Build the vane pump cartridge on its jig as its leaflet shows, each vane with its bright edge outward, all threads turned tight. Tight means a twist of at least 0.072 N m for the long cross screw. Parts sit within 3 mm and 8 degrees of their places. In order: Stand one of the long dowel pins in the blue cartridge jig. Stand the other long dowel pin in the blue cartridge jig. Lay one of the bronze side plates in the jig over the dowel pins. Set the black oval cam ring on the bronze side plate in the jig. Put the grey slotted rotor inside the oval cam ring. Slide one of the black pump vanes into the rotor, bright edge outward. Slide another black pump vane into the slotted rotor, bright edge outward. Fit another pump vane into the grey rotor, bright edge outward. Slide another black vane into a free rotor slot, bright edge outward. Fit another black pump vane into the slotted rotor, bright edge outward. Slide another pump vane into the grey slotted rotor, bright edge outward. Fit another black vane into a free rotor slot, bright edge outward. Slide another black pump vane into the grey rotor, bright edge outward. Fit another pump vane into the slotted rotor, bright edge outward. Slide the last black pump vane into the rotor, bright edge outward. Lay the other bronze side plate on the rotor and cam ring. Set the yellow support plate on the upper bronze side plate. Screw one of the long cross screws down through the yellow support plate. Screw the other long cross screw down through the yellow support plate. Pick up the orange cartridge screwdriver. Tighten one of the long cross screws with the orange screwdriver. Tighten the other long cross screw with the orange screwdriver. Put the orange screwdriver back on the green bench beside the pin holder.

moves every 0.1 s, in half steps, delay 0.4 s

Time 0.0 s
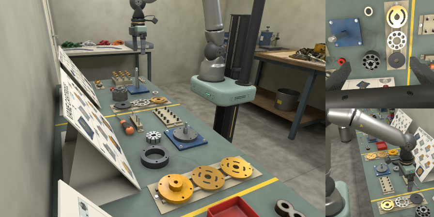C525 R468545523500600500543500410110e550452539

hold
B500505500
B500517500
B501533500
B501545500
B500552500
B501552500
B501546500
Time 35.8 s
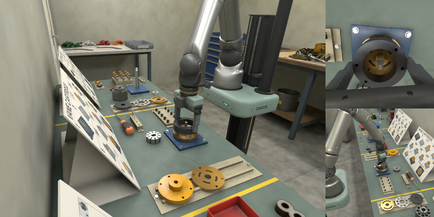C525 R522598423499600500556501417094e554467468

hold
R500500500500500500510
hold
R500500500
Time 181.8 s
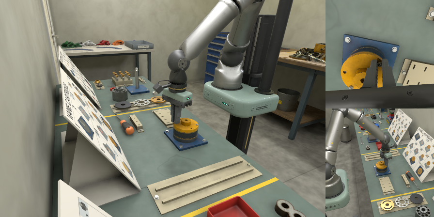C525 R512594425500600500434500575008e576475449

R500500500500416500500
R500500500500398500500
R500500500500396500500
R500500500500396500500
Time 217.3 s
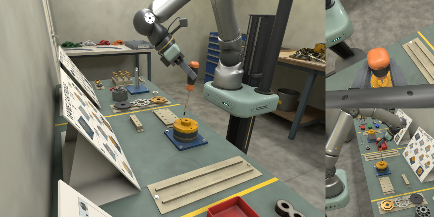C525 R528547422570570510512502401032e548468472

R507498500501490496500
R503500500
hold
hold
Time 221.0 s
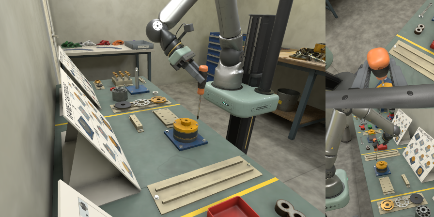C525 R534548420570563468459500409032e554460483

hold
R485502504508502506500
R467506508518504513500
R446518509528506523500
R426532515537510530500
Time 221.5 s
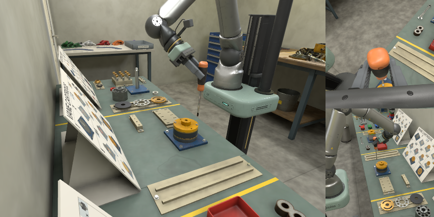C525 R534546420571563468459500409032e554460483

R410548517544514538500
R402560521548516543500e495524449
R396566522548516546500e497532440
R396570522544518548500e495538436
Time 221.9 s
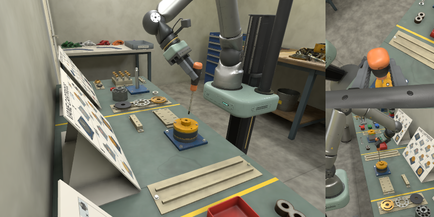C525 R525549422561576478455510411032e554461480

R395570524543520549500
R393568523541518553500
R393568523539518554500
R396566522537518555500
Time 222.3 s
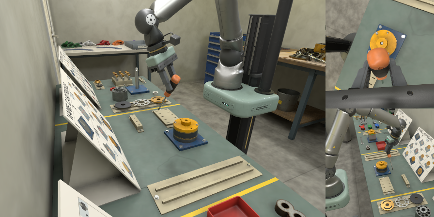C525 R503563427532595504439524425032e552468468

R408564519532516551500
R422564517527512545500
R440564513518508533500
R461566509510506523500
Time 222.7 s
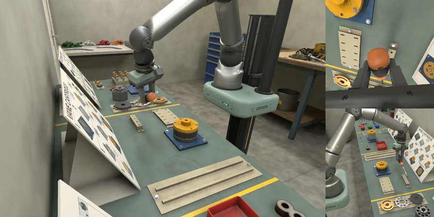C525 R479578433497595532420517442032e551482451

R481564506506504512500
R496560502502500504500
R502550501
R502538501
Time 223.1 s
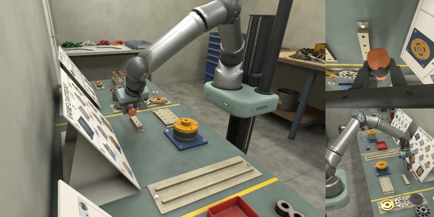C525 R464592436475583549413502451032e550499438

R500526500
R500518500
R500512500
R500510500
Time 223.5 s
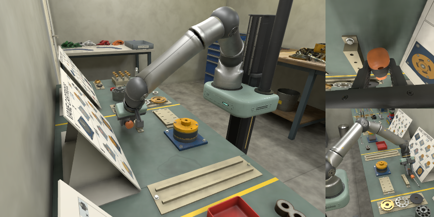C525 R462604437472581551412500452032e548506435

hold
R500502500500500500513
hold
hold
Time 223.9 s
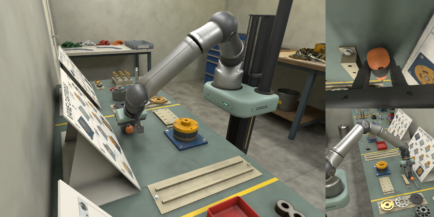C525 R462608437472581551412500452032e548509434

hold
hold
hold
R500488500
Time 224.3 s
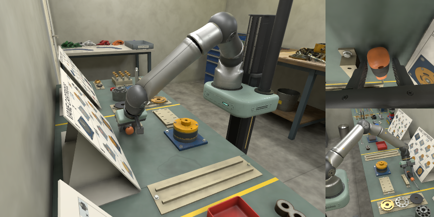C525 R462609437472582551412500452045e547509434

R500474500
R500456500
R503442500
R510432503496492492500
R519426504490484483500
R533422510485472474500
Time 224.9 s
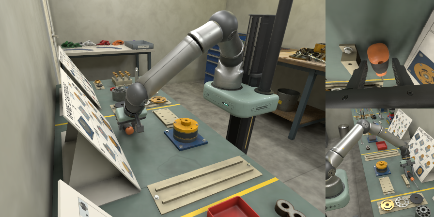C525 R462605437472582551412500452045e549505436

R546426512479460464500
R555434516473452460500
R560444517470448460500
R556458515470448467500
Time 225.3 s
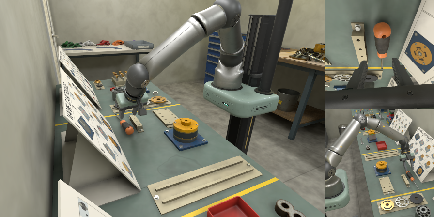C525 R466589437475586544417505444045e551488445

R549472511470454473500
R534488508477468480500
R522498504486480489500
R512502501492490494500
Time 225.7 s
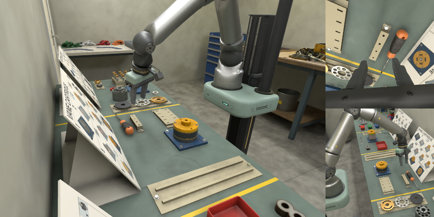C525 R478575441490598517447509416045e552468469

hold
R500500500
hold
hold
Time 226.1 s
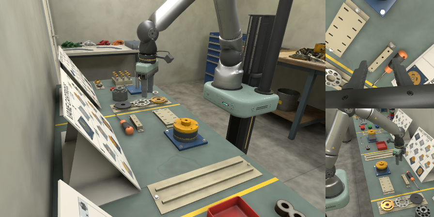C525 R485573442499600501468500405045e551463478

hold
hold
hold
hold
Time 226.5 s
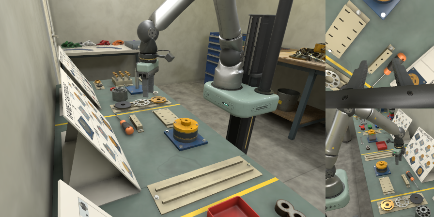C525 R485572442500600500468500405045e551463478

hold
hold
hold
hold
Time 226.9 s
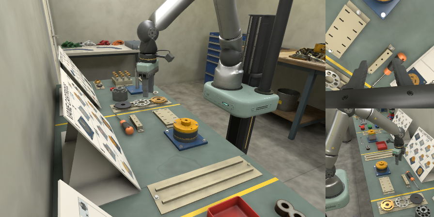C525 R485572442500600500468500405045e551463478

hold
hold
hold
hold
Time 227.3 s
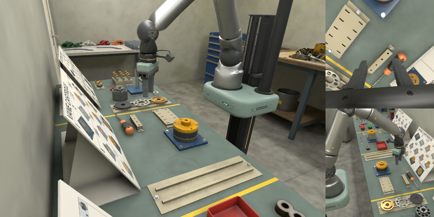C525 R485572442500600500468500405045e551463478

done
